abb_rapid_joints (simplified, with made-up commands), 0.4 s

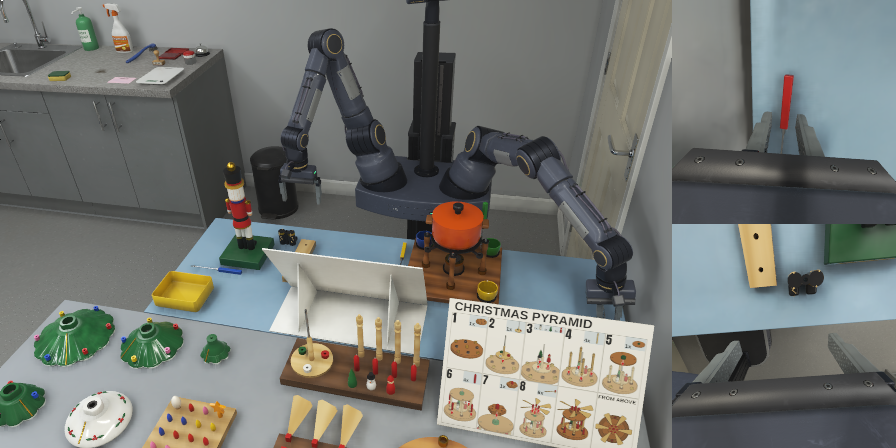R joints 10 1 -23 128 -24 43 -17, 271 -379 891, 0 0 -100, 0 -100 0, 110. L joints 17 62 -39 48 11 59 142, 559 561 795, 0 16 -99, -1 -99 -16, 30. Torso joints 476. Base. Camera 1764 208 1902, -78 -25 -58, -26 96 -6
T_ROB_R: MoveAbsJ [10.4,1.1,-23.2,127.5,-23.9,42.6,-17.2], v10, fine, tool0;
T_ROB_R: g_MoveTo 110.0;
T_ROB_L: MoveAbsJ [17.3,61.7,-39.2,48.0,11.4,59.4,142.1], v10, fine, tool0;
T_ROB_L: g_MoveTo 29.9;
Set_torso [476.0];
Set_base [0.0,0.0,0.0];

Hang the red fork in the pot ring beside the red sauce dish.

T_ROB_L: MoveAbsJ [18.8,64.8,-38.8,46.8,12.1,57.4,142.7], v80, fine, tool0;
T_ROB_L: g_MoveTo 0.0;
